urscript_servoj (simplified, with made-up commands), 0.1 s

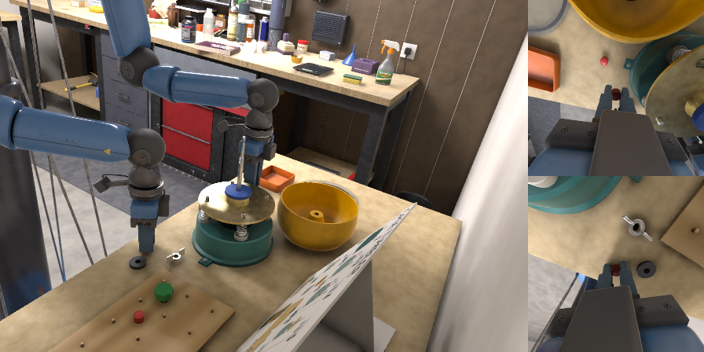R joints -38 8 75 0 -83 0, 392 32 15, 0 0 -100, 62 -78 0, 17. L joints 12 8 88 0 -96 -6, 481 298 90, 0 0 -100, 9 -100 0, 17. Torso joints 845. Camera 904 -464 572, -40 79 -47, 85 51 12
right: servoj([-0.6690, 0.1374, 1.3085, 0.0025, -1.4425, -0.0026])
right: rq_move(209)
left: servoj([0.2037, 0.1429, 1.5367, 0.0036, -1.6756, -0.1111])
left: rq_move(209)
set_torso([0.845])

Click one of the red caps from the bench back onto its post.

right: servoj([-0.6687, 0.1347, 1.3127, 0.0029, -1.4434, -0.0030])
right: rq_move(255)
left: servoj([0.1540, 0.2623, 1.5074, -0.0012, -1.7678, -0.1361])
left: rq_move(255)
